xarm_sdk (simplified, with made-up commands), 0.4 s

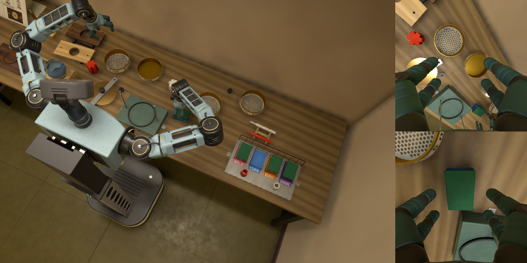R 421 -224 873, 0 0 -100, -98 -19 0, 69, tips 18 -43 131, 19 43 131, -19 43 131, -19 -43 131. L 522 241 1122, 29 0 -96, 76 -60 23, 63, tips 19 39 131, 19 -40 131, -19 -40 131, -19 40 131. Base. Camera -196 -551 2283, 36 13 -93, 43 -90 4
right.set_servo_cartesian([421.2, -224.1, 872.7, 179.9, 0.1, -79.3])
right.set_gripper_position(528)
right.move_thumb(18.5, -42.6, 130.9)
right.move_index(18.6, 43.0, 131.2)
right.move_middle(-18.6, 42.7, 131.1)
right.move_ring(-18.6, -42.8, 131.1)
left.set_servo_cartesian([522.2, 240.9, 1122.0, 166.3, -10.3, 54.2])
left.set_gripper_position(478)
left.move_thumb(18.6, 39.2, 131.0)
left.move_index(18.6, -39.9, 131.2)
left.move_middle(-18.6, -39.9, 131.4)
left.move_ring(-18.6, 39.9, 131.2)
base.move(0.0, 0.0, 0.0)

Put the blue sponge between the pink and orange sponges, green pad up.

right.set_servo_cartesian([421.4, -223.0, 862.7, 180.1, 0.1, -79.2])
right.set_gripper_position(526)
right.move_thumb(18.4, -42.5, 130.9)
right.move_index(18.6, 42.6, 131.2)
right.move_middle(-18.6, 43.1, 131.1)
right.move_ring(-18.6, -43.2, 131.1)
left.set_servo_cartesian([521.8, 240.6, 1122.2, 166.2, -10.3, 54.2])
left.move_index(18.6, -39.8, 131.2)
left.move_middle(-18.6, -39.8, 131.5)
base.move(0.1, -0.1, 0.0)
